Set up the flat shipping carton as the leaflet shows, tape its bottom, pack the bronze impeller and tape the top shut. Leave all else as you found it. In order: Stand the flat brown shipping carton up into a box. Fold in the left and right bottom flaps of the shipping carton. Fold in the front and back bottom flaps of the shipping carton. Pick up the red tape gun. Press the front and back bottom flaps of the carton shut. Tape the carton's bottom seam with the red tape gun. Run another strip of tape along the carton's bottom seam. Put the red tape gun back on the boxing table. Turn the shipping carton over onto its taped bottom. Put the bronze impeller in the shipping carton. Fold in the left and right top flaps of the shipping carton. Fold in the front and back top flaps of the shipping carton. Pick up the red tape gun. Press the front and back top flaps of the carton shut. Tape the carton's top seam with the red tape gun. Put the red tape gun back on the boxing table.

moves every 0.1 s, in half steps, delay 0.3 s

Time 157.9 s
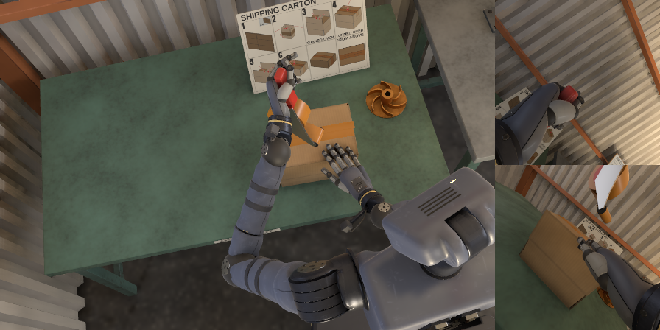C567 R528885393477587543458452577030t556604574i527644596m504654602r482645598l460623585e631847356 L503783431573479565568512427000t538422597i525428626m505464571r492469569l479466594e458835318

Rm500491509
R504518501m500492508 L502500501
R507512501i499493507m500495505 L513496497499504502500
R510502500m500495505 L528492492500508503500
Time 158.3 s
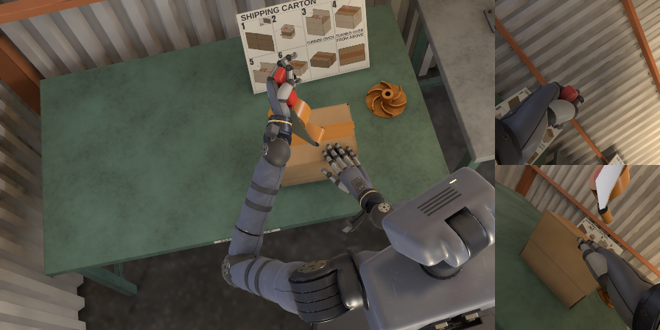C567 R528885393477588543458452577030t556604574i527644597m504654602r482645597l460623585e631847356 L503783431573479565568512427000t538421596i525426627m505464571r492469569l479466594e458835318

R517484501491500495500 L551482479503516505500
R529466503493498496500m499496504r500496504l500500499 L572478469506524508500
R550458502494488498500m499498502l500501499 L580480465506526508500
R574460501496480499500i500503497m500503497r499503496l500501498e594450531 L578486465506526508500
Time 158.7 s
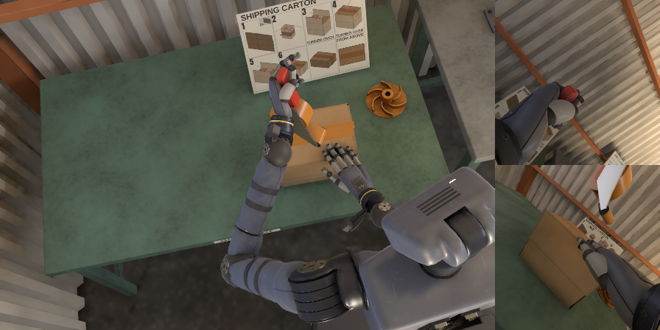C567 R528884393478588542458453577028t556604574i527642598m505652603r483643599l460622586e631847357 L505783430575480563566513426000t538421596i525426627m505464571r492469569l479466594e458835318

R594470502497472500500i501506494m500504495r499505495l500501499e621428529 L571492470505524509500
R603474504494468501500m500504496r499505495e630410521 L564496472505522509500
R592472511491472505500e617402516 L557500475505520507500
R572464523485480511500m500501499 L550500477503518505500
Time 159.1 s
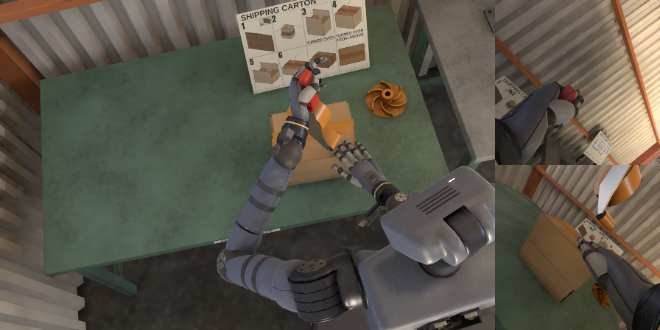C567 R539877393476590537451456575025t556604574i526638603m504649606r483640602l460622586e644841360 L521779422586480547551520416000t538421596i525426627m505464571r492469569l479466594e455832320

R549458535476486517500 L543498479503516505500
R534454544469492521500 L538498482503514505500
R526452550468494523500 L537500484503512505500
R526452550468496523500 L538500485503512505500
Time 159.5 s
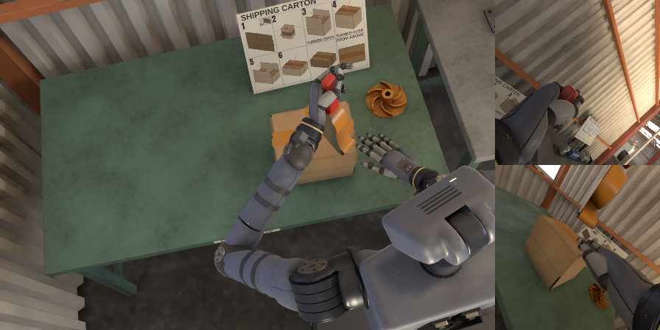C567 R557870395466590526438458567029t556604574i527643597m504653602r482645598l460623585e668821364 L534779416593482533537525410000t538421596i525426627m505464571r492469569l479466594e454829323

R526452550470496524500 L540498483503514505500
R524454546470496524500 L538498482503514505500
R523456542471496523500 L534498484503512505500
R519458539473496520500 L530500486503510505500
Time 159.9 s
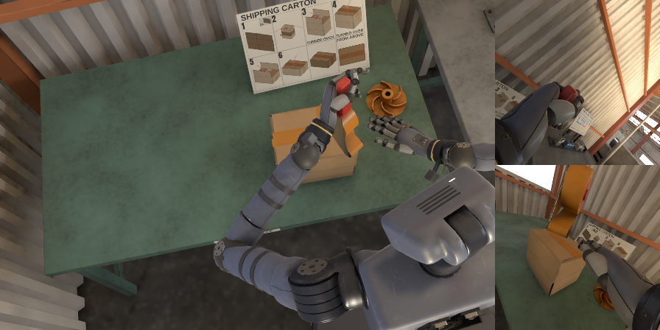C567 R563860404451587504441464572029t556604574i527643597m504653602r482645597l460623585e677806367 L542779412596484524528528408000t538421596i525426627m505464571r492469569l479466594e454828326

R512460536473496520500 L525498489502508504500
R502456533471496523500e481436539 L518500491502506504500
R491454524468496523500e479456532 L511498493
R482456516468494523500e475470531 L505498497500502503500
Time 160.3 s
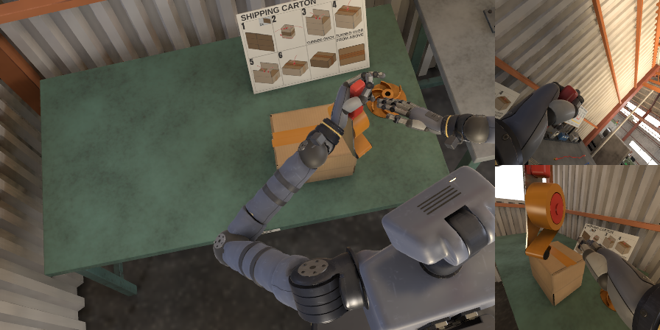C567 R568850412437576485445470577029t556604574i527643597m504653602r482645597l460623585e679790372 L550779409598486515519531407000t538421596i525426627m505464571r492469569l479466594e454826329

R475456511468494523500
R473456511469496521500
R473454511471496523500
R473454511470496524500
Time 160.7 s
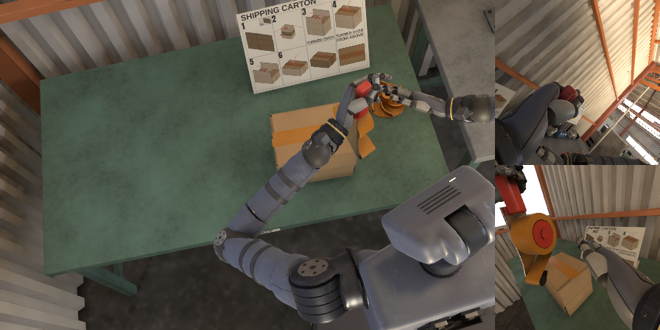C567 R566840418426559467447478582029t556604574i527643597m504653602r482645597l460623585e675780380 L553779407598486512516532406000t538421596i525426627m505464571r492469569l479466594e455825331

R474456510470494524500
R474456510470494524500
R474456510468496523500
R474458510469496521500
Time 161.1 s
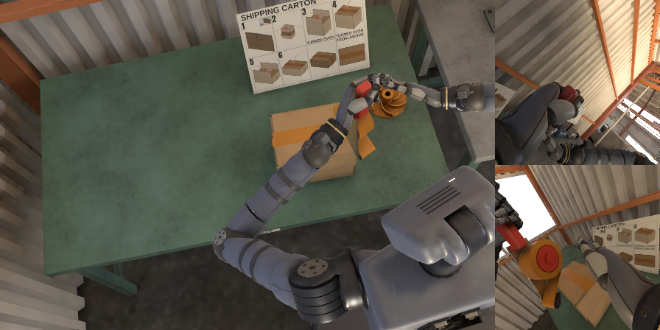C567 R560830420419536454447487584029t556604574i527643597m504653602r482645597l460623585e669777385 L553779407598486512516531406000t538421596i525426627m505464571r492469569l479466594e455825331

R478466508476498519500
R486476504483498514500
R493488502489498507500
hold
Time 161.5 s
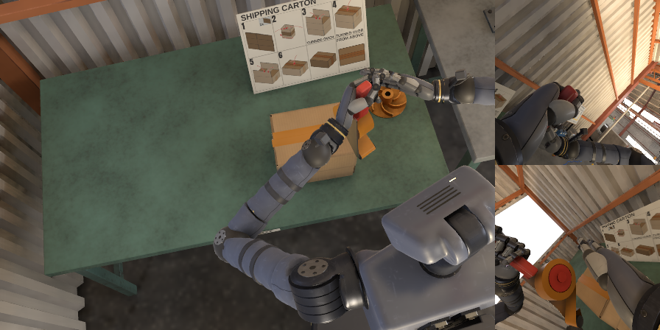C567 R554819422417510446445497583029t556604574i527643597m504653602r482645597l460623585e664778389 L553779407598486512516531406000t538421596i525426627m505464571r492469569l479466594e455825331

hold
hold
hold
L500498497
